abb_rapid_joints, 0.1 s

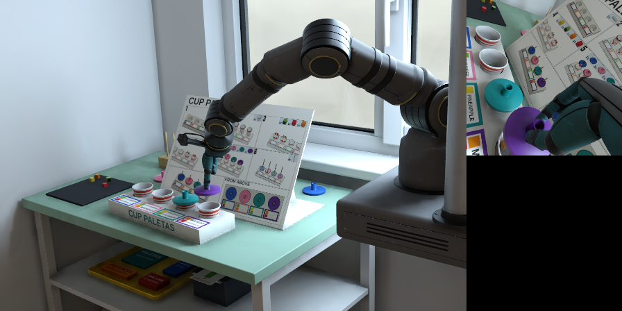R joints -62 55 -49 95 5 28 86, 561 130 120, 16 13 -98, 60 -80 0, 3, tips 13 28 105, 13 52 105, 5 37 56. Torso joints 569. Base. Camera -470 1235 640, 62 -73 -29, -77 -64 -6
MoveAbsJ [-61.6,54.5,-49.3,94.8,4.8,27.9,86.3], vmax, fine, tool0;
g_MoveTo 3.2;
Set_thumb [13.0,28.4,104.6];
Set_index [13.5,51.9,105.0];
Set_middle [4.9,36.6,56.5];
Set_torso [568.6];
Set_base [0.0,0.0,0.0];

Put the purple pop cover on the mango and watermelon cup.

MoveAbsJ [-61.4,55.5,-48.8,95.0,5.1,26.9,86.7], vmax, fine, tool0;
g_MoveTo 0.0;
Set_thumb [12.8,32.4,103.4];
Set_index [13.3,47.5,103.6];
Set_middle [4.9,36.5,56.8];
Set_base [0.0,-0.1,0.0];
